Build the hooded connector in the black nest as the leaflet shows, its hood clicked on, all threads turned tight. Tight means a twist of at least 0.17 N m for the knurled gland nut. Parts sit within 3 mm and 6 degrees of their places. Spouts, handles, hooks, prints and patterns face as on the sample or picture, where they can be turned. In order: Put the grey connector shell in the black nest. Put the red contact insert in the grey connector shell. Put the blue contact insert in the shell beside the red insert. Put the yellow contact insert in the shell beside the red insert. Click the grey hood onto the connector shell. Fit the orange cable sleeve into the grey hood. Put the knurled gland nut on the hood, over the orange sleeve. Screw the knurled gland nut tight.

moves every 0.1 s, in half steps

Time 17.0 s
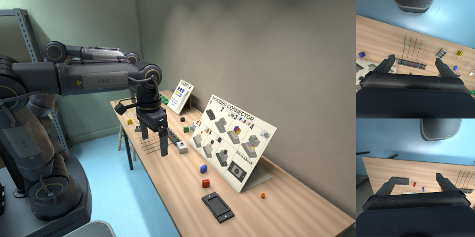C527 R478594391500600500441500581110e412526350 L447603494500600500441500581110e370534484

R498498500 L498498500
R498494500 L498494500
R498484500e502484500 L498484500e500484500
R498468500e500466500 L496468499e500468500
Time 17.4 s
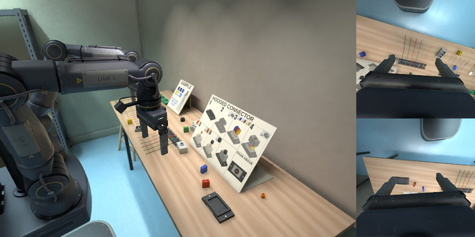C527 R478592391500600500441500581110e412525350 L447601494500600500441500581110e370533484

R496454499e500458500 L496454499e500458500
R496444499e500458500 L498446500e500458500
R498450502e502458500 L498450500e502458500
R498456500e502458502 L498456500e502458500
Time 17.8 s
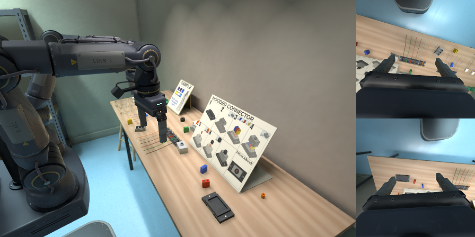C527 R478581391500600500441500581110e412516350 L447590494500600500441500581110e370524484

R498458500e502458500 L498458500e500458500
R498454500e500458500 L498456500e500458500
R496458501e500458500 L498458500e500460500
R496460499e500458500 L498458500e502460500
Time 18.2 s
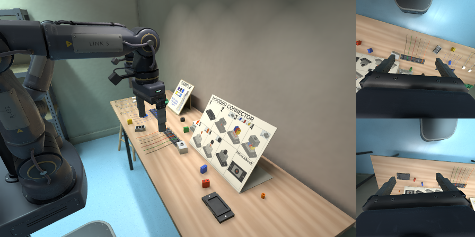C527 R478572391500600500441500581110e412507350 L447581494500600500441500581110e370515484

R498460500e502458502 L498460500e502458500
R498470500e502458502 L498470500e502460502
R498484500e502472502 L498484500e502474502
L496496499
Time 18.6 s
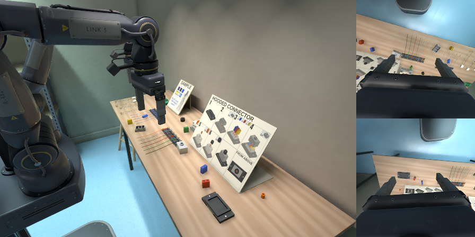C527 R478567391500600500441500581110e412499350 L447576493500600500441500581110e370507484

hold
hold
R496496499
hold
B505501504
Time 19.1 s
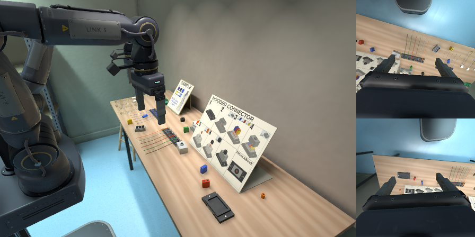C527 R478567391500600500441500581110e412499350 L447576493500600500441500581110e370507484

B516502512
B529504521
B541506529
B551508537
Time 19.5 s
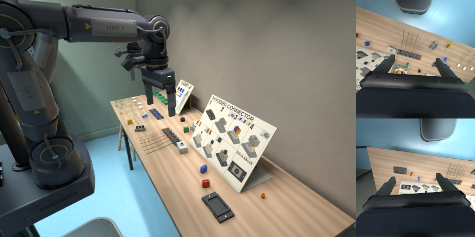C527 R486567406500600500437500577110e423499362 L450576506500600500436500577110e374507493

B557509542
B562511546
B562511545
B560510544
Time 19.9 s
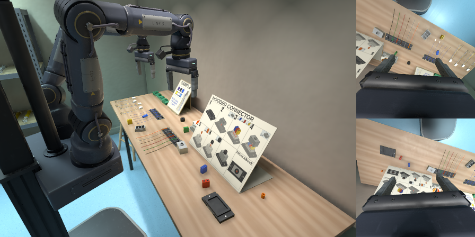C527 R503567443500600500427500568110e446499390 L454576538500600500427500568110e380507514

B556509542
B548508536
B538506528
B527504519
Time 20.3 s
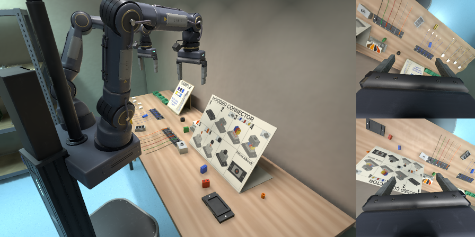C527 R513567475500600500420500560110e462499416 L453576564500600500420500560110e382506531

B512501509
hold
hold
hold
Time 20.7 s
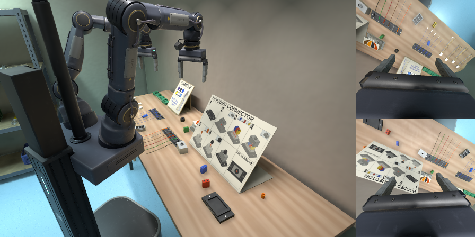C527 R514567478500600500419500559110e464499419 L453576566500600500419500558110e382506534

hold
hold
hold
hold
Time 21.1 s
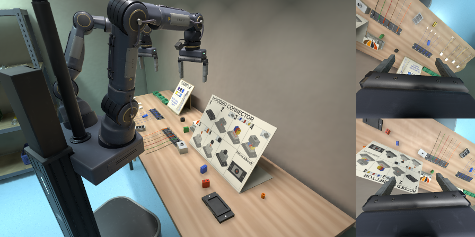C527 R514567479500600500419500559110e464499420 L453576567500600500419500558110e383507534

R489508507500502500500
R478520515500506500460
R458536529500510500460
R440550541500514500460
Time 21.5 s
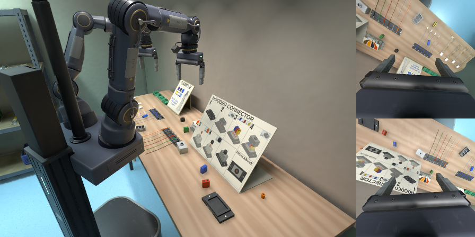C527 R510572483500600500422500562110e465499420 L453576567500600500419500558110e383507534

R429564551500518500500
R422572558500520500466 L498500500
R417574560500522500500
R417574560502522500500
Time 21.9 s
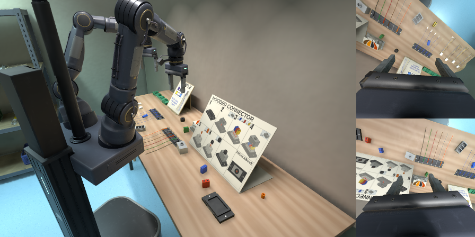C527 R494587495500600499431501573063e468499427 L453576567500600500419500558110e383507534

R417576560502522500500
R417574560502522500500
R420574558500522500500
R422572558500520500500
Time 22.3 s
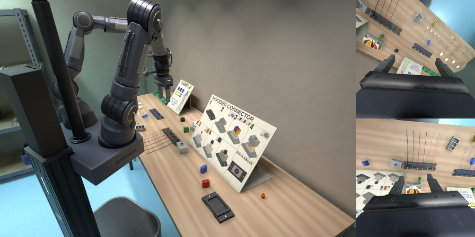C527 R477603508500600499444501583062e473501443 L453576567500600500419500558110e383507534

R417576560502520500500
R417574562502522500500
R419574560502522500500
R421574560502522500500
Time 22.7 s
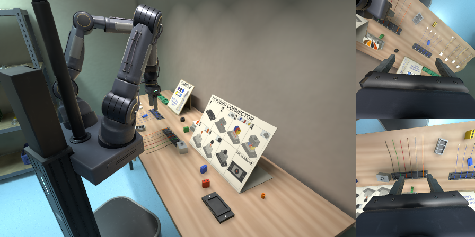C527 R459620521500600499458501591062e471506468 L453576567500600500419500558110e383507534

R422572558502522500500
R419574560502522500500 L498498498
R422578558502520498500
R428580553500520498500
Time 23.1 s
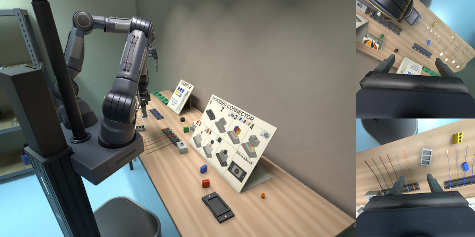C527 R442637534500600500473500596062e459515490 L453576567500600500419500558110e383507534

R444578543500518500500
R462572529502516500500
R482560514502512500500
R494548503502510500500
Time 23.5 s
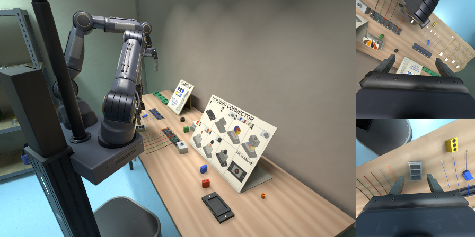C527 R433653541501600499484501599062e449527504 L453576567500600500419500558110e383507534

R500532500
R500518498
hold
R500500498
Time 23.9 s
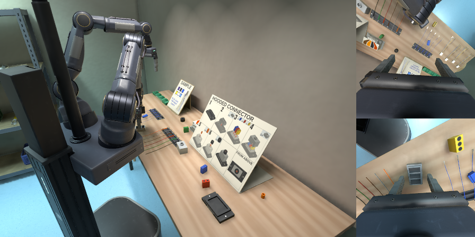C527 R433658541500600500487500599062e448530506 L453576567500600500419500558110e383507534

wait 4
R501496496
hold
hold
hold
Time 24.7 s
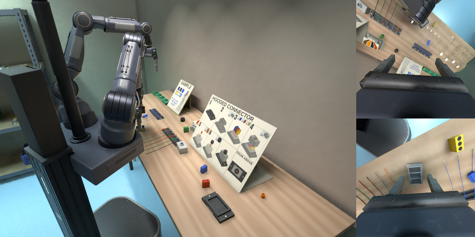C527 R433657541500600500487500599062e448530506 L453576567500600500419500558110e383507534

R498512498
R499524496
R501526496
R501520496500500500460e507518511
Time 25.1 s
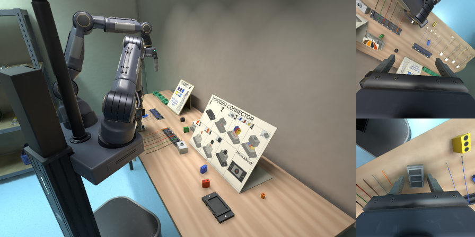C527 R433662541500600500487500599062e447533508 L453576567500600500419500558110e383507534

R500512498500500500460
R500506498500500500460
R498500498500500500460
R498498498500500500460
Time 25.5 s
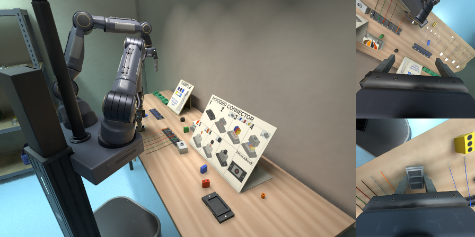C527 R433663541500600500487501599041e448534509 L453576567500600500419500558110e383507534

R500498498502500500490
R500498498502500500490
R500498498500500500490
hold
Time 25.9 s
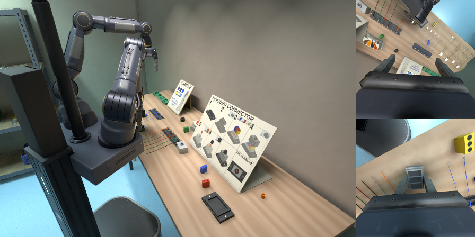C527 R433663541500600500487500599041e447534509 L453576567500600500419500558110e383507534

hold
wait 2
R500488498
R498474498500502502500
R498460498500506502500
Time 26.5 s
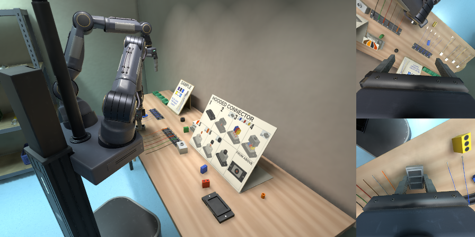C527 R433661541500600500487500599041e448532508 L453576567500600500419500558110e383507534

R503454494500508500500
R518458474500512500500
R537466450500514502500
R558478427500518502500
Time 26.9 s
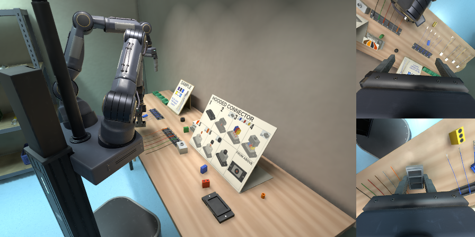C527 R437652536499600500495500600041e451524501 L453576567500600500419500558110e383507534

R575486407500522500500
R580494398500524500500
R580498396500526502500
R580498396500526502500
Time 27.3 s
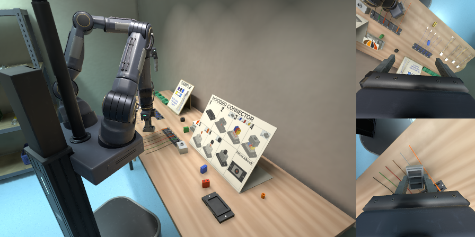C527 R454651515498600501513500599041e461517492 L453576567500600500419500558110e383507534

R580498400498524500500
R580498398498524500500
R578500395498524500500
R579500393500524500500
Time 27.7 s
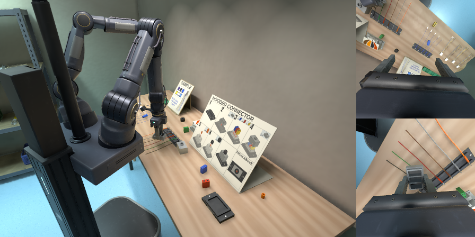C527 R471651493497600500531501595041e473514482 L453576567500600500419500558110e383507534

R577498393500524500500
R575498391498526500500
R573500391498526500500
R569500392498524502500
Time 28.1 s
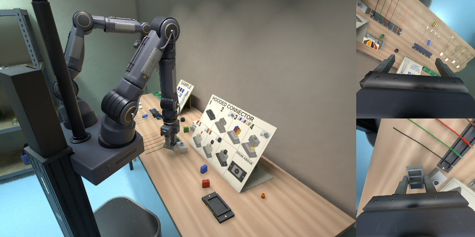C527 R487651470497600501548501588041e489514463 L453576567500600500419500558110e383507534

R567498390498524502500e552504370
R565498388498524500500e533504371
R566498386498526500500e515504385
R562500385498526500500e506506396
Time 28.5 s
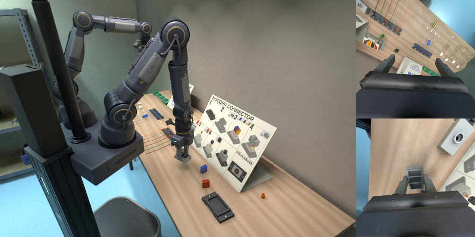C527 R502651446496600500563502577041e496515436 L453576567500600500419500558110e383507534

R558500385500524500500e498510405
R558498383500524502500e495512413
R558498385498524502500e494514425
R556498382498524500500
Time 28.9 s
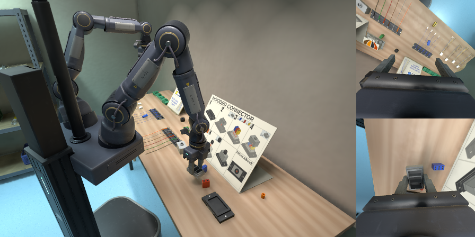C527 R515651421495600501576503565041e495517417 L453576567500600500419500558110e383507534

R556500382498526500500
R555500388498524500500
R552500394498522502500
R539502416498518502500
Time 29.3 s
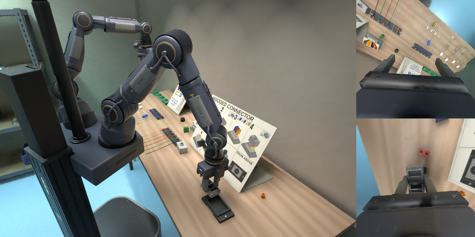C527 R527651397494600501586505550041e496522406 L453576567500600500419500558110e383507534

R528504441498514500500
R514510470
R504514488
R498516500500502500500
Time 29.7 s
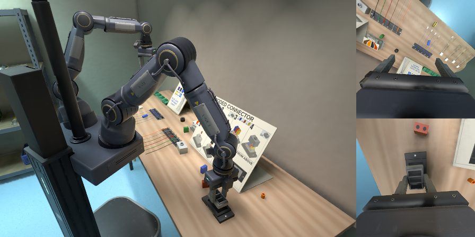C527 R531653389494600501589505545041e498527402 L453576567500600500419500558110e383507534

R498516500
R498510500
hold
hold
hold
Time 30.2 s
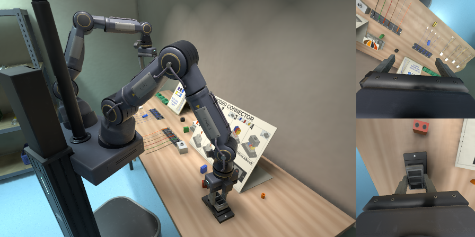C527 R531656389494600501590505544041e499529402 L453576567500600500419500558110e383507534

R498500500
hold
R498498500
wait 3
R496498501
